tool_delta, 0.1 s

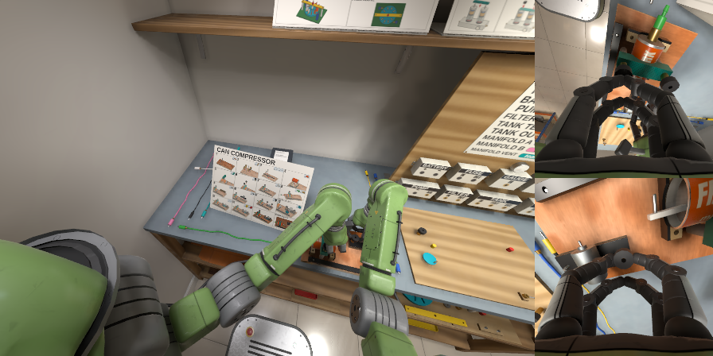R 346 681 325, 0 100 0, -89 0 46, 21, tips 18 -18 146, 18 19 146, -18 5 142, -18 -5 141. L 221 608 256, 26 97 1, 0 -1 100, 0, tips 18 4 145, 18 -5 146, -18 -5 146, -18 5 146. Base. Camera 750, 0 74 67, 100 0 0

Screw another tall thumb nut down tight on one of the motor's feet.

R499501500500500500486t501520491i500471486m500485492r500515492 L504499511501500500500t500483492i500527486m500524486r500476486
